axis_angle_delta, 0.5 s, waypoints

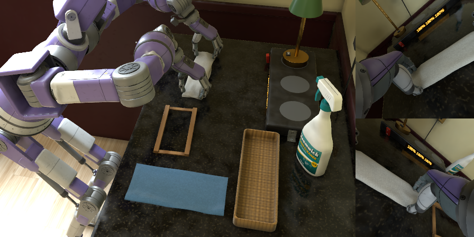R 481 82 15, 1 0 -100, 100 2 1, 51, tips 15 14 125, 21 80 126, 4 80 125, -13 80 122. L 478 312 15, 1 0 -100, -100 -1 -1, 52, tips 15 -13 125, 21 -80 125, 4 -80 125, -13 -81 121. Base. Camera 710 -1048 909, -18 73 -66, 97 24 0

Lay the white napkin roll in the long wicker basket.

right position: 0.0 0.0 -0.3; rotation: -0.03 1.00 0.04 0.4; gripper: 3.4; thumb: 0.0 0.9 0.0; index: 0.0 -1.0 0.0; middle: 0.0 -0.8 0.0; ring: 0.0 -1.0 0.0
left position: -0.1 0.0 -0.4; rotation: -0.10 0.99 -0.04 0.5; gripper: 3.5; thumb: 0.0 -0.8 0.0; index: 0.0 1.0 0.0; middle: 0.0 0.8 0.0; ring: 0.0 1.0 0.0
